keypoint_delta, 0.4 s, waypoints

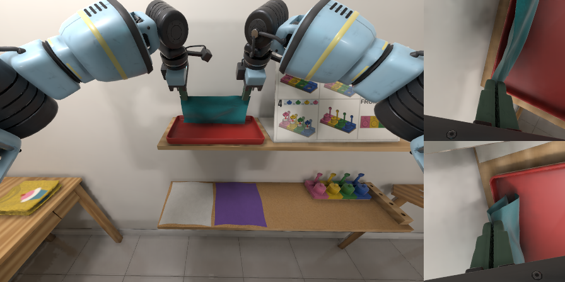R 117 148 495, 0 88 48, 0 48 -88, 2. L -96 149 498, 0 88 48, 0 48 -88, 2. Base. Head 0 34. Camera 712, 0 57 82, 100 0 0

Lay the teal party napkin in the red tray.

R500539456501494509501492518 L500539455500493516500496507 B500500500
